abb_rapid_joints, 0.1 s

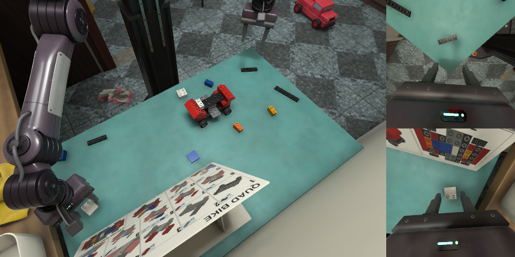R joints 7 8 35 67 -11 -77 -43, 409 -471 41, 0 0 -100, 31 -95 0, 47. L joints 17 74 -77 120 -39 -40 62, 204 278 97, 0 0 -100, -78 -62 -1, 60. Torso joints 881. Base. Camera 651 -261 644, -41 24 -88, 54 84 -2
T_ROB_R: MoveAbsJ [6.8,7.8,35.1,67.3,-11.0,-77.0,-42.9], vmax, fine, tool0;
T_ROB_R: g_MoveTo 47.5;
T_ROB_L: MoveAbsJ [16.8,74.2,-77.0,119.5,-39.0,-39.9,62.0], vmax, fine, tool0;
T_ROB_L: g_MoveTo 60.4;
Set_torso [880.8];
Set_base [0.0,0.0,0.0];

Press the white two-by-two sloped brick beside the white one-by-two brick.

T_ROB_R: MoveAbsJ [7.2,8.3,34.7,64.2,-10.5,-74.2,-42.8], vmax, fine, tool0;
